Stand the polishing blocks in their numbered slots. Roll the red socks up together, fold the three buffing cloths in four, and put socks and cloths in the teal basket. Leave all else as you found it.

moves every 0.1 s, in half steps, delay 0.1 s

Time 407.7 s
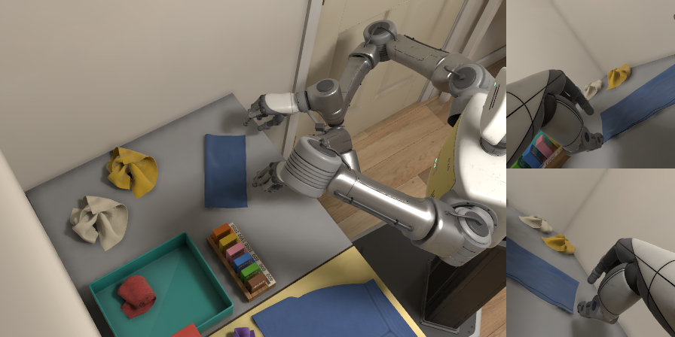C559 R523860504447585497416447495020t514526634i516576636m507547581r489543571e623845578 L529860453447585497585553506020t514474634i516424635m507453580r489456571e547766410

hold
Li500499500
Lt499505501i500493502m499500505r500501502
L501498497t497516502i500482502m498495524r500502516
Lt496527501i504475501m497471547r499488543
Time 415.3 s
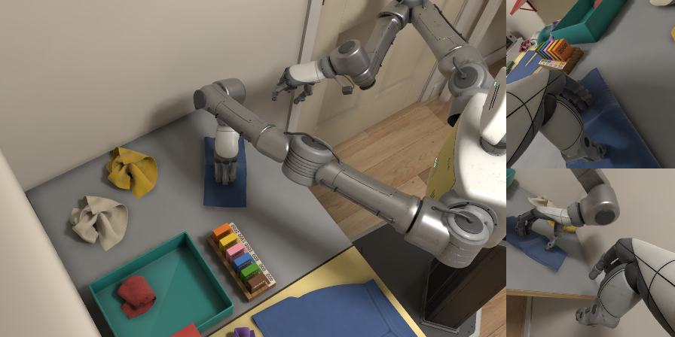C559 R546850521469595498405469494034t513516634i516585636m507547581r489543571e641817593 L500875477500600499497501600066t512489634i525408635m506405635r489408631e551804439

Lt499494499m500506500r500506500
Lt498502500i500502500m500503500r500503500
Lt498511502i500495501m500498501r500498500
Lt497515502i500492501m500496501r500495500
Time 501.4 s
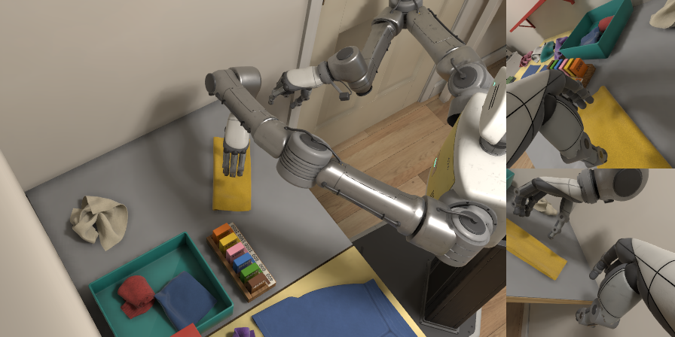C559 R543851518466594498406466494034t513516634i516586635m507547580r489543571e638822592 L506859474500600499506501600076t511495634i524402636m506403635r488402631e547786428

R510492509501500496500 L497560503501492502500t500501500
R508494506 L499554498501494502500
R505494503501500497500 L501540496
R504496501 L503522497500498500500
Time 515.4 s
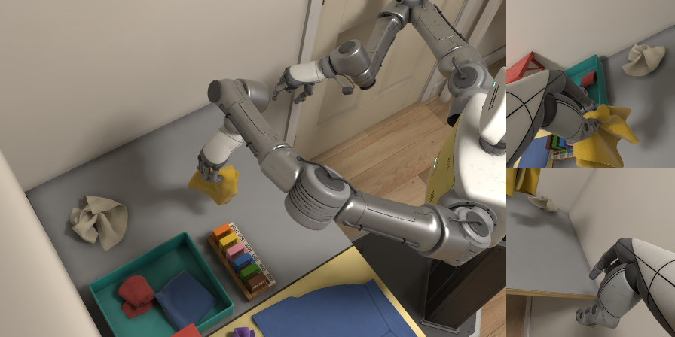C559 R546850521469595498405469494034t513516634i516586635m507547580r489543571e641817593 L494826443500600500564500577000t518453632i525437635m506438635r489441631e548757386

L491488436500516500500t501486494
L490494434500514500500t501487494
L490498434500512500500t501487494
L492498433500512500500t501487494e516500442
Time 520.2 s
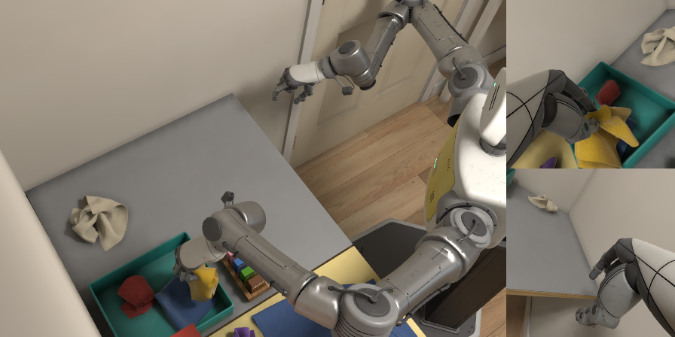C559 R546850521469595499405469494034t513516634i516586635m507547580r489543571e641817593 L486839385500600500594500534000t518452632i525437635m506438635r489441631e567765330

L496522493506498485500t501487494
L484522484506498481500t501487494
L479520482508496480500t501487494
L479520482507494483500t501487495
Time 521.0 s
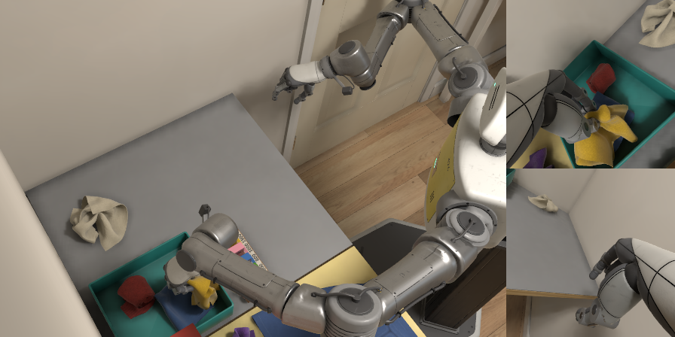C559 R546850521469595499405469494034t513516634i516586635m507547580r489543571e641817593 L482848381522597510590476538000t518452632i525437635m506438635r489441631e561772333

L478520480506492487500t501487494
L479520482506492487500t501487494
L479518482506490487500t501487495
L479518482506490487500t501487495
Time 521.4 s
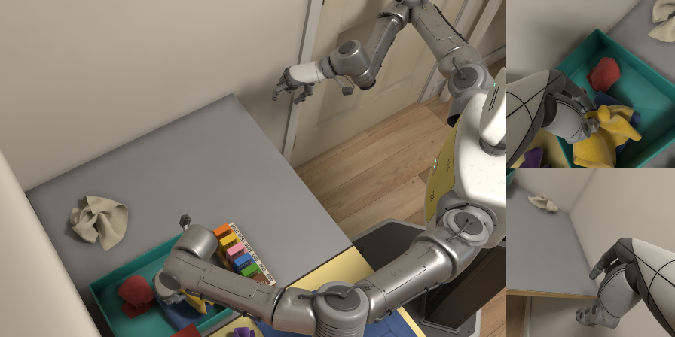C559 R546850521469595499405469494034t513516634i516586635m507547580r489543571e641817593 L477852377531594515584465541000t518452632i525437635m506438635r489441631e557777336

L480520479507490489500t501487495
L478518480507492489500t501487494
L480518479507492489500t501487494
L478518480505494490500t501487494
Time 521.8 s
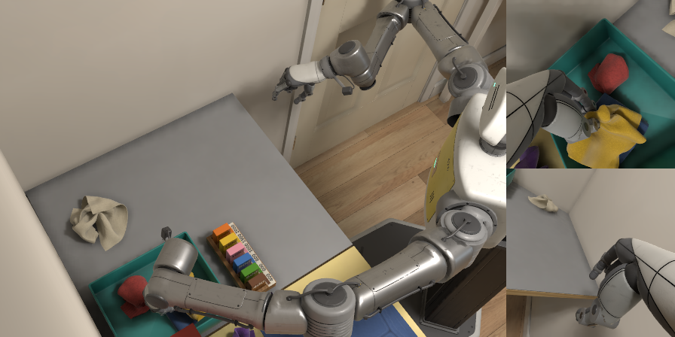C559 R546850521469595499405469494034t513516634i516586635m507547580r489543571e641817593 L473856373538590522578456545000t518452632i525437635m506438635r489441631e553783340

L478516480506494492500t501487495
L478516480506496492500t501487495
L484512482504496494500t501487495
L489508487503498497500t501487494
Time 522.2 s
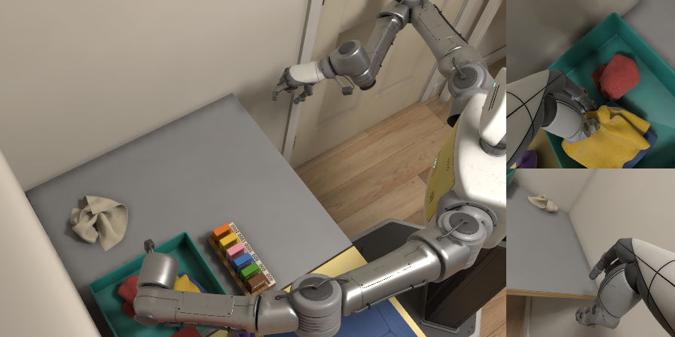C559 R546850521469595499405469494034t513516634i516586635m507547580r489543571e641817593 L468860369544586528572448546000t518452632i525437635m506438635r489441631e549790345

L496504493501498497500t501487494
Lt501487494
Lt501487495
Lt501487495
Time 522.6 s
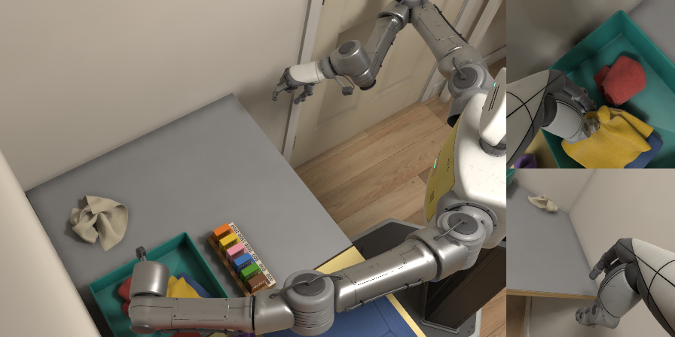C559 R546850521469595499405469494034t513516634i516586635m507547580r489543571e641817593 L466862367546584530570446546000t518452632i525437635m506438635r489441631e547793348

Lt501487495
Lt501487494
Lt501487494
L499498498499500503500t501487494
L497498497496500506500t501487495
L499496496t500490496i499509497m500503499r500499500
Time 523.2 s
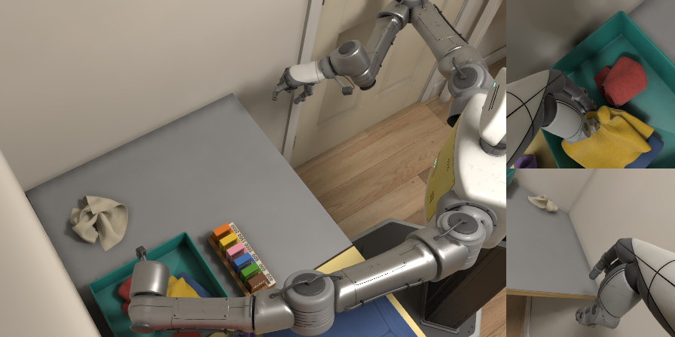C559 R546850521469595499405469494034t513516634i516586635m507547580r489543571e641817593 L466862367544585529571447546000t518452632i525437635m506438635r489441631e547793348

L500494500500500500500t499499499i499505499m500501500r500497500
L502494499503500497500t498509501i500499500m501498500r500494500
L503496501503500495500t498509502i500500501m501499501r500496500
L504496499503500495500t498512502i500496501m500496501r500495500
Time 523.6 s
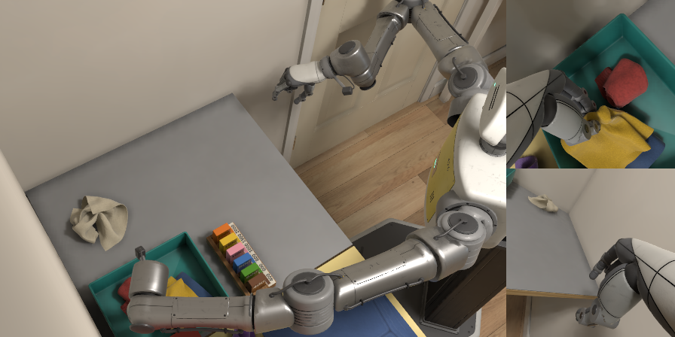C559 R546850521469595499405469494034t513516634i516586635m507547580r489543571e641817593 L465861367545585529571447546004t517458633i525437635m506437635r489437631e547793348

L503496501t499505501i500498500m500499500r500499500
L502494499t499504500i500496500m500496500r500496500
L499494496t500499500i500499500m500500499r500499500
L496496493499500503500t500503500i500497500m500497500r500496500
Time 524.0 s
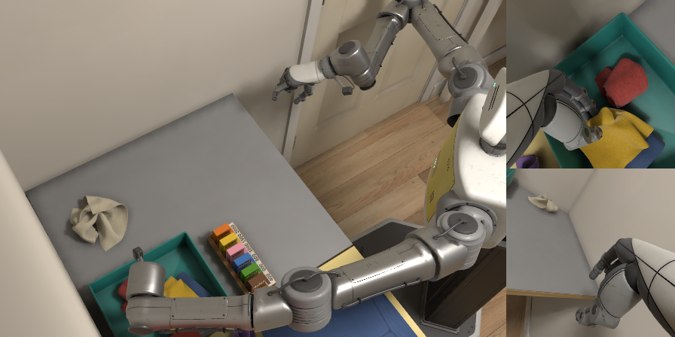C559 R546850521469595499405469494034t513516634i516586635m507547580r489543571e641817593 L465861366546583530570445546016t516465634i525434636m507434635r489433631e546794350

L496498493t500501500i500499500m500499500r500499500
L497498492499500503500t499503500i500497500m500497500r500497500
L497496492t500501500i500499500m500499500r500499500
L496496493499500503500t500503500i500497500m500497500r500498500
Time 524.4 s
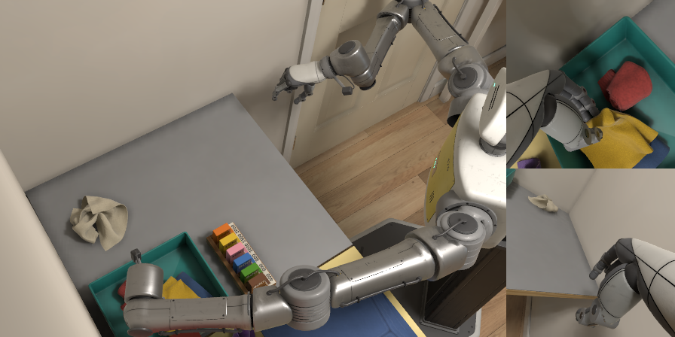C559 R546850521469595499405469494034t513516634i516586635m507547580r489543571e641817593 L463861365545584529571446546020t516467634i525431636m507432635r489431631e545795351

L496496493i500498500
L496496493
L495496491r500499500
L494496489
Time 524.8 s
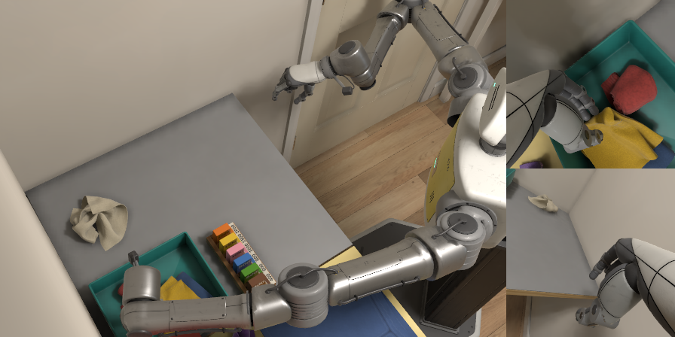C559 R546850521469595499405469494034t513516634i516586635m507547580r489543571e641817594 L462860363545585529571447546024t515470634i525429636m507429635r489429631e544796353

L494496489
L492498490
L492496490
L496494495497500503500
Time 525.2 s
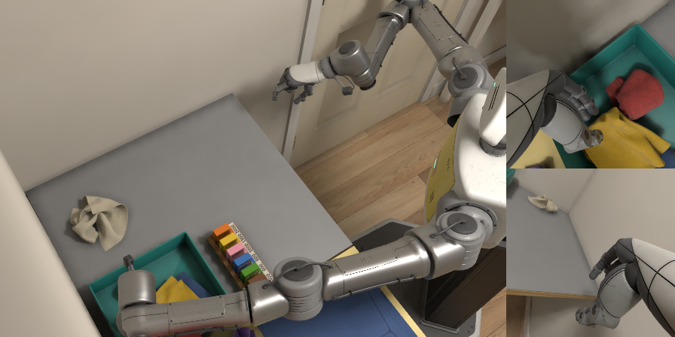C559 R546850521469595499405469494034t513516634i516586635m507547580r489543571e641817593 L459860361545585529571447546024t515470634i525429636m507429635r489429631e542799357

L504488499494500508500
L508484499493500511500m500499500r500499500
L508484499495500510500
L504486501494500508500t500501500i500499500
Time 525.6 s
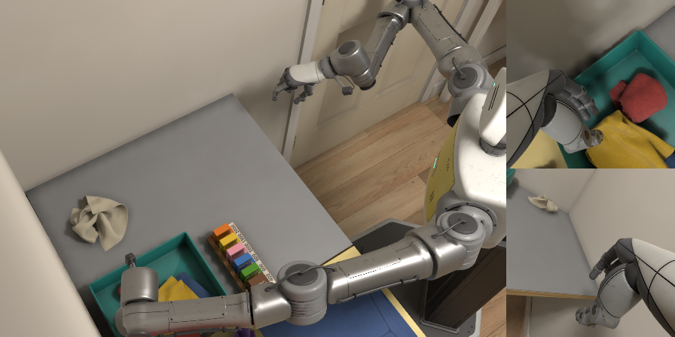C559 R546850521469595499405469494034t513516634i516586635m507547580r489543571e641817594 L459858360540588526574452548025t515470634i525429636m507429635r489428631e544796354

L503486501494500508500
L503486501495500510500t500501500i500499500m500499500r500499500
L504486501495500510500t500501500
L507478502490500514500
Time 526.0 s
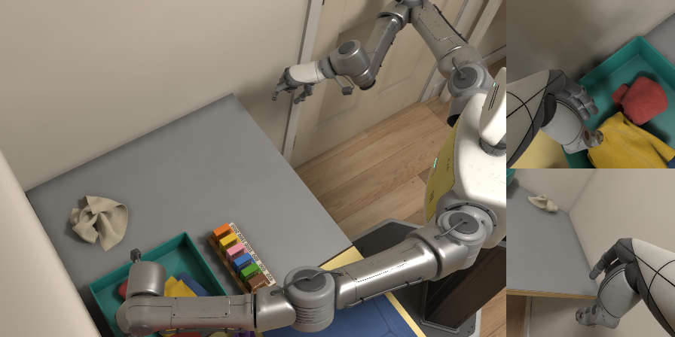C559 R546850521469595499405469494034t513516634i516586635m507547580r489543571e641817593 L458856360534591523576459550027t515471634i525428636m507428635r489427631e547791349

L510472505484500522500
L513464508480500530500e531440466
L516464509481500532500e532436475
L516452511482500527500e530442483
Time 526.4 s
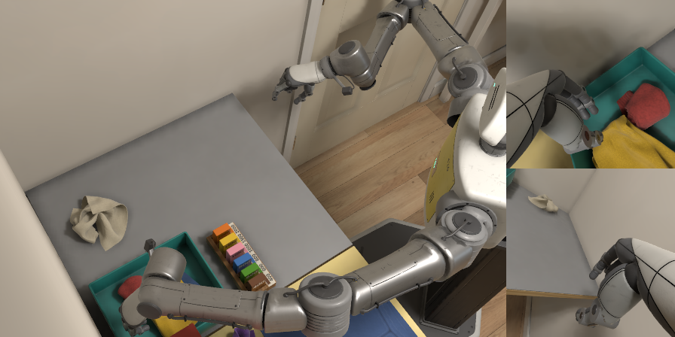C559 R546850521469595499405469494034t513516634i516586635m507547580r489543571e641817594 L459851361519598512582478553027t515471634i525428636m507427635r488427631e552781342

L518438511484500522500
L522416514487500519500
L526402514490500514500
L521420512494500508500
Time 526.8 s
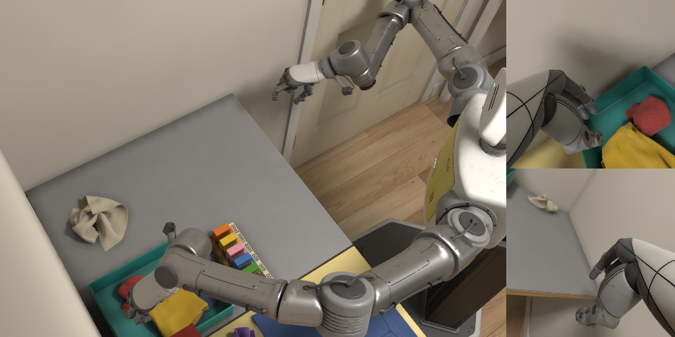C559 R546850521469595499405469494034t513516634i516586635m507547580r489543571e641817593 L462837362502600502584497555027t515471634i525428636m507427635r488427631e559769338

L510462505
hold
hold
hold
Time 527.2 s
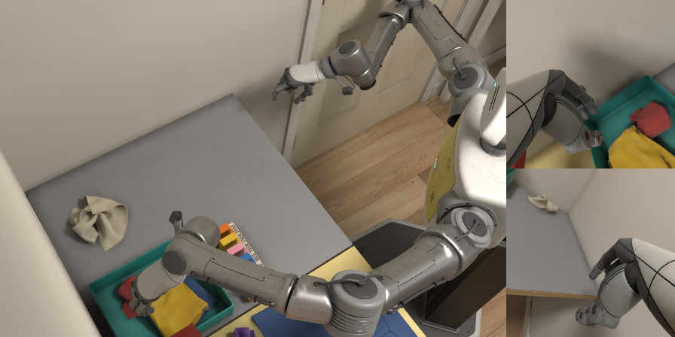C559 R546850521469595499405469494034t513516634i516586635m507547580r489543571e641817593 L464830363500600500584500555027t515471634i525428636m507427635r489427631e562765336

L504496501
hold
hold
Li500499500
Lt499506501i499492502m499506496r500503499
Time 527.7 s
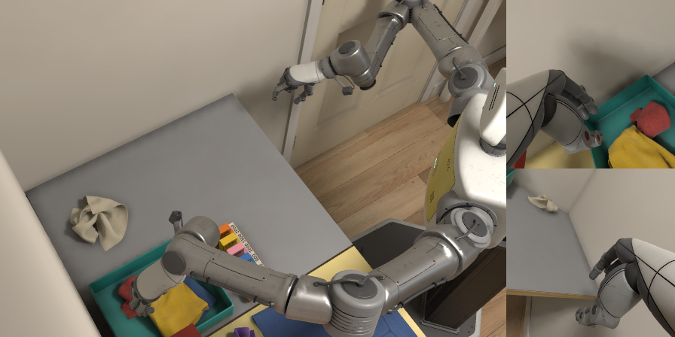C559 R546850521469595499405469494034t513516634i516586635m507547580r489543571e641817593 L464830363500600500584500555028t515471634i525428636m507427635r489427631e562765336

Lt497519502i497478502m499519482r500517489
Lt495531500i496470500m499523464r500528470
Lt495531498i494471497m500516459r500525450
Lt497521497i494482497m501506467r501511460
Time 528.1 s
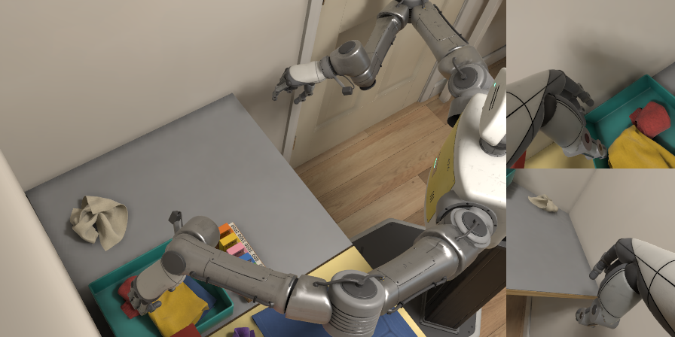C559 R546850521469595499405469494034t513516634i516586635m507547580r489543571e641817593 L464830363500600500584500555054t511496636i521401637m505450606r488452608e562765336

Lm501502486r501501477
Lm501501493r501501492
Lr500500494
L501498504t501495501i500502501r500499496
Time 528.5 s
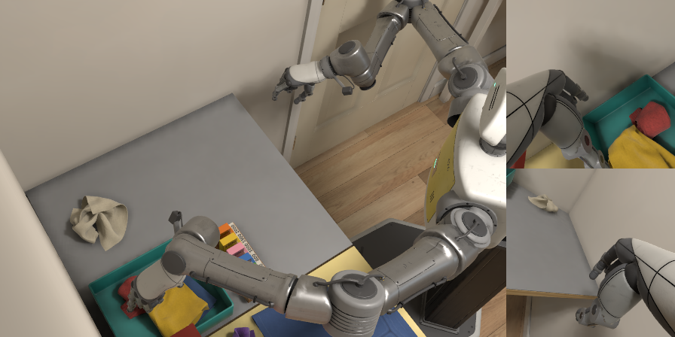C559 R546850521469595499405469494034t513516634i516586635m507547580r489543571e641817593 L464830363500600500584500555072t509510633i516390635m507453582r489458575e562765336

L498500513499502503500t501492501i500505501
L492500528497506505500t502490500i500508500
L488502540497508505500t502490500i500510500
L484504547496508506500t500499500i500501500m500500499
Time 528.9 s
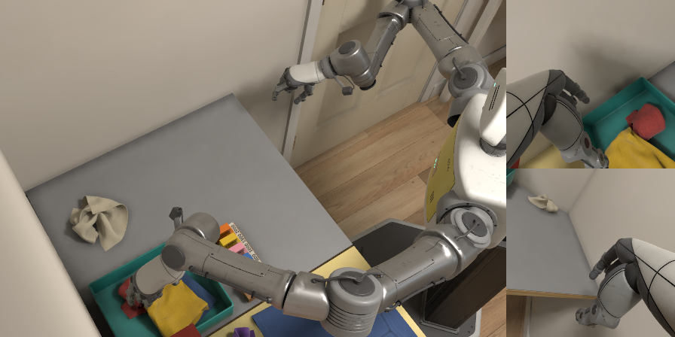C559 R546850521469595499405469494034t513516634i516586635m507547580r489543571e641817593 L463831366499600499585501553061t510502634i516396636m507453581r489457571e561765338

L484506552496510508500t500499500i500499500
L484504552496510508500t501497500i500502500
L483504550496510508500i500503500
L483504550498508507500i500503500
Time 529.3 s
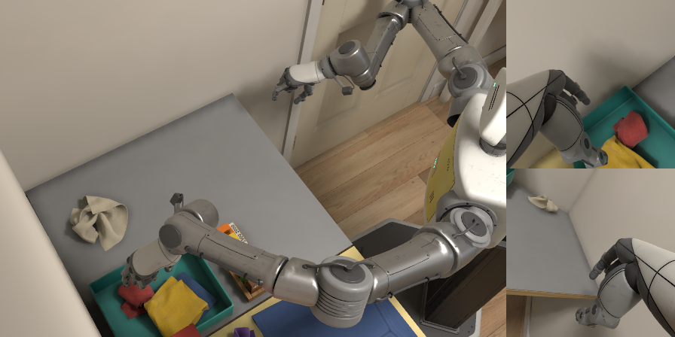C559 R546850521469595499405469494034t513516634i516586635m507547580r489543571e641817593 L458832377494600497588507546053t511496634i516401636m507453580r489457571e557765343

L483506550498510507500t500496500i500503500e477502539
L484506552496510508500t500499500i500498500
L483508550496510508500t501497500i500501500
L481510549496508508500t501495500i500505500
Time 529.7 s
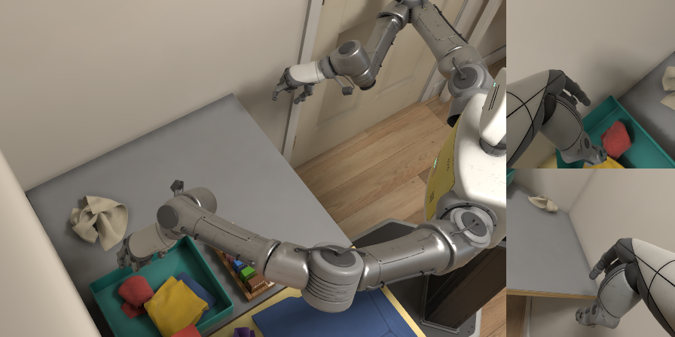C559 R546850521469595499405469494034t513516634i516586635m507547580r489543571e641817593 L454834388489599495591512540050t511493634i516401636m507453580r489457571e554765350

L480514547497508509500t502492500i500509499
L480516547497510509500t502490500i500510499
L481518544499510509500t502490500i500510500
L479518545499508509500t502491500i500510500
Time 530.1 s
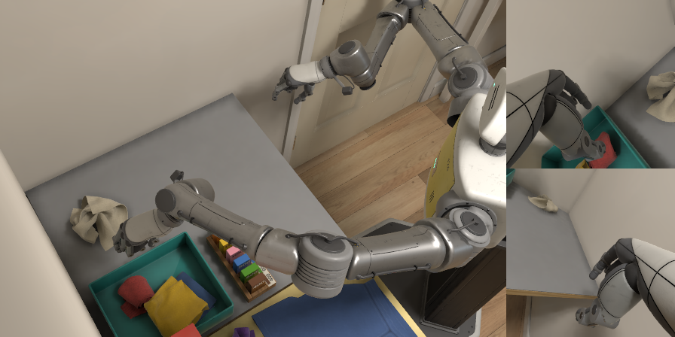C559 R546850521469595499405469494034t513516634i516586635m507547580r489543571e641817593 L449837398483598493592518534035t513484634i516412635m507453580r489457571e550767358

L479518543499508509500t500501500i500502500
L479520545497508509500t500494499i501509499m500500498r500500498
L481520542497508509500t500503500i500501500m500499500r499500500
L481520544497510509500t500499500i499503500r500500501
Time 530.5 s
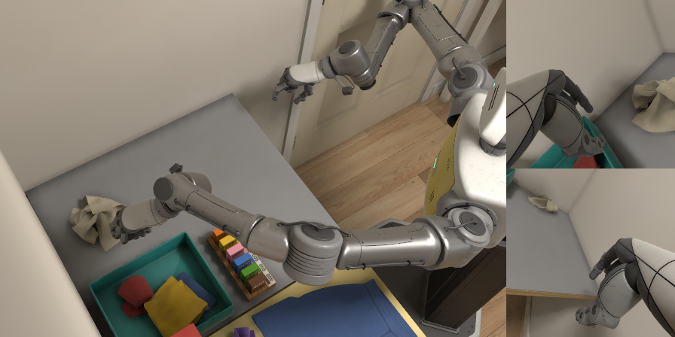C559 R546850521469595499405469494034t513516634i516586635m507547580r489543571e641817593 L444841407477597493593524528024t514478634i517422635m507453579r489457570e546770365

L481520542499510509500m500500501r500500501
L480524541499508509500t500493499i500507499m500500499r500500498
L479528539499508509500t500499500i500501500m500500501r501500500
L480532534497508509500t500497501i500503501m500500501r500500501
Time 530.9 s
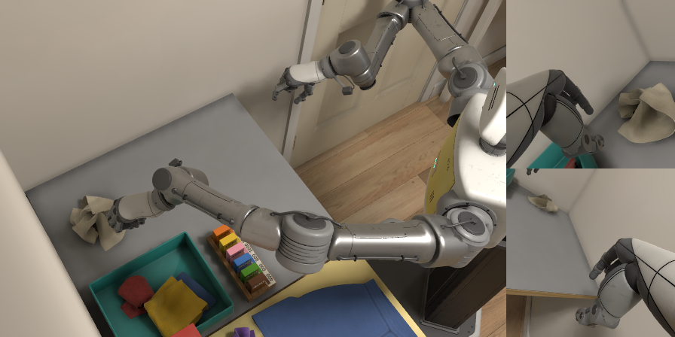C559 R546850521469595499405469494034t513516634i516586635m507547580r489543571e641817593 L440846416471596493593530522021t514476633i516425635m507453579r489457570e543774372

L482538527498506507500t501496501i500504501r500500501
L484542522500504506500t501492500i500509500
L484546516500502506500t502490500i501511500
L485548511500502506500t502489500i501506500
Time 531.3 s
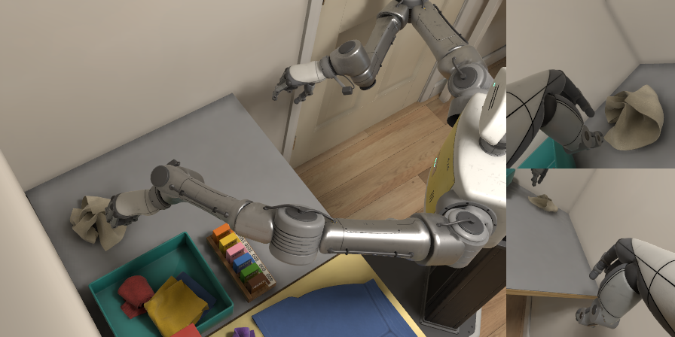C559 R546850521469595499405469494034t513516634i516586635m507547580r489543571e641817593 L435854422467594493592534518013t515470634i516430636m507453580r489457571e540781379

L487550511499504504500i500506500
L486546509499504504500t500497500i500504500
L489536506t500499499i500504499
L496522506t501491497i502511496m500500498r500500498
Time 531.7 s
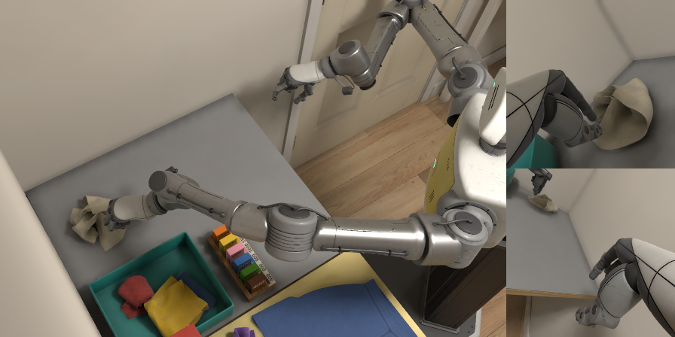C559 R546850521469595499405469494034t513516634i516586635m507547580r489543571e641817594 L432865424464593494592537516000t517462634i517438636m507453580r489457571e538789384

L501510502t500499500i500501500m499500500r500499500
Lt500498500i501502500r500499500
Lt500493497i501508497m500500498r500500498
Lt500501501i500497501m501500500r500501501
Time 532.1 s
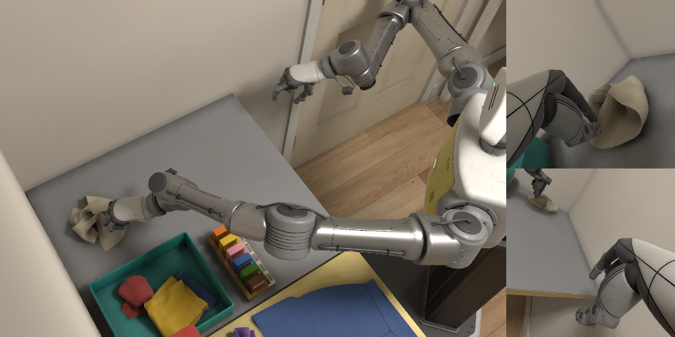C559 R546850521469595499405469494034t513516634i516586635m507547580r489543571e641817594 L431867425464593494592537516000t517458633i518442635m506453580r489456571e538792386

Li499495501r500501501
Lm500500502
hold
Lt500501500
L503496497
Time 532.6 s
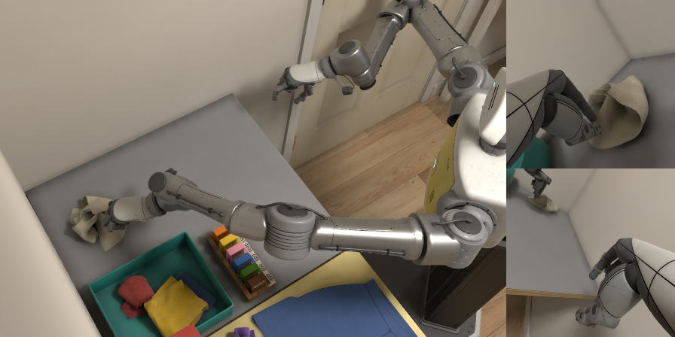C559 R546850521469595499405469494034t513516634i516586635m507547580r489543571e641817594 L431867425464593494592537516000t517460634i517439635m507453580r489457571e538792386

hold
hold
hold
L501524497501500502500t500498500i500501501
L501544496t501495500i500503501
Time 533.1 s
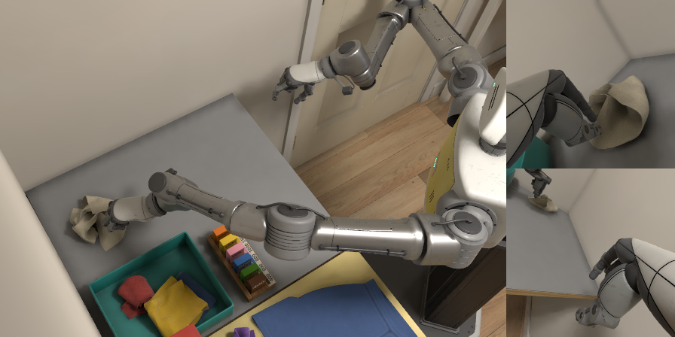C559 R546850521469595499405469494034t513516634i516586635m507547580r489543571e641817594 L431867425464593494592537516000t517461634i517439635m507453580r489457571e538791386

L501542497i501505500
L501520497t501495500i501507499
L502504499t501496500i501506499
L504500499t501495500i501506498
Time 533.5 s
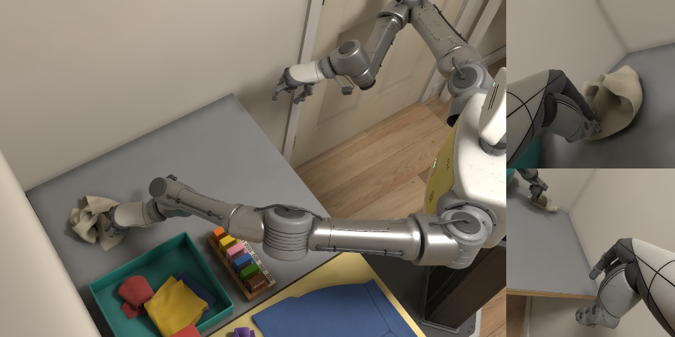C559 R546850521469595499405469494034t513516634i516586635m507547580r489543571e641817594 L431874424463593494591538516000t517457635i518443636m507453580r489457571e537796388

Lt501494499i500503499
Lt501490497i501509497m500500499r500500499
Lt502483493i503517493m500500496r500500497
Lt502478490i504524490
Lt502479491i504523490m500500496r500500497
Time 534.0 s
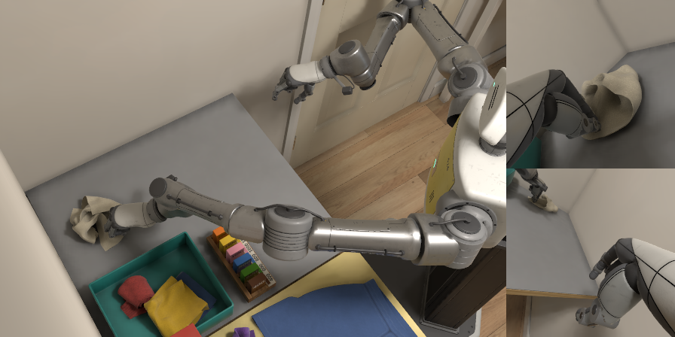C559 R546850521469595499405469494034t513516634i516586635m507547580r489543571e641817594 L431874424463593494591538516000t518454635i518443636m507453579r489457570e537796388

Lt502479491m500500497r500500497
L501500497t502479491m500500497r500500497
L501502497t502479491m500500497r500500497
Lt502479491m500500497r500499497
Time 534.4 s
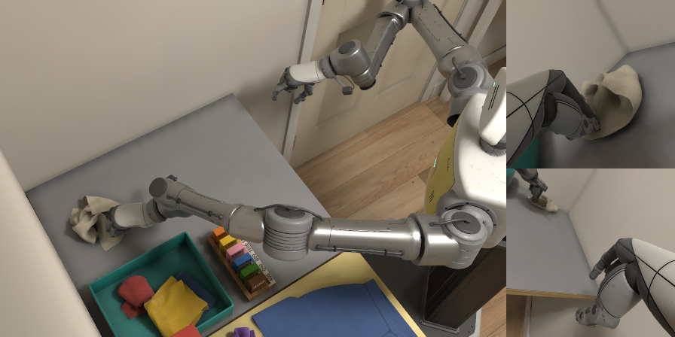C559 R546850521469595499405469494034t513516634i516586635m507547580r489543571e641817594 L431874424463593494591538516000t518454634i519444636m507453575r489457566e537797388

L502502499t502479491m500500497r500499497
Lt502479491m500500497
L502502499t502479491m500499497r500499498
Lt502479491
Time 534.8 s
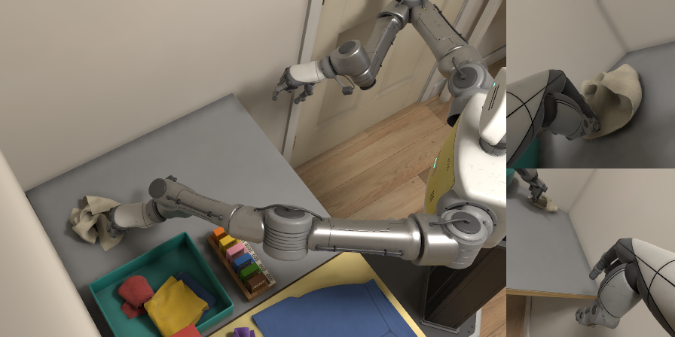C559 R546850521469595499405469494034t513516634i516586635m507547580r489543571e641817594 L430875424463593494591538516000t518454634i519444636m507453570r489456562e537797388

L504502499t502480491m500499498r500499499
L508502504t502480491r500498499
L513504508t502480492
L518504511t502480492
L519506513t502480492
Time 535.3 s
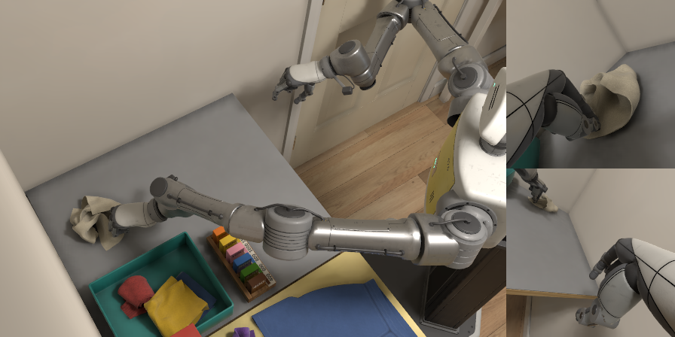C559 R546850521469595499405469494034t513516634i516586635m507547580r489543571e641817593 L431875425463593494591538516000t518453634i519444636m507452567r489453560e537797388

L520506514t502480492
L522508516t502481492
L524508515t502481492
L525510517t502481492
